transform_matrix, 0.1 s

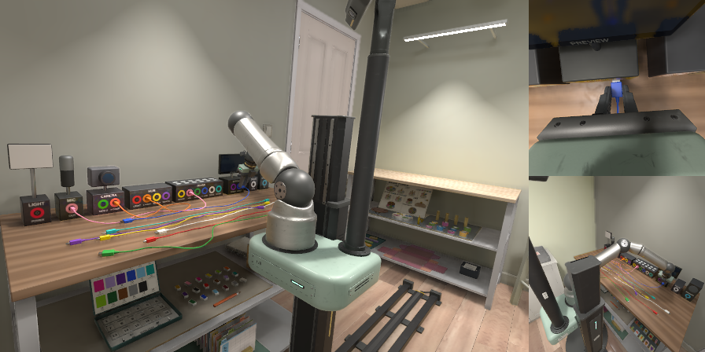R -302 -626 52, 0 -40 -92, -100 0 0, 19. Base. Camera 655 491 364, -70 -70 -17, -71 70 6
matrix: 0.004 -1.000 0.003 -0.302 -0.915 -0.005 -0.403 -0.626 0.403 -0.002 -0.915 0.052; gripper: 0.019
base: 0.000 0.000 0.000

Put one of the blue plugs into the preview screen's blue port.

matrix: 0.004 -1.000 -0.003 -0.301 -0.907 -0.002 -0.422 -0.642 0.422 0.004 -0.907 0.052; gripper: 0.000
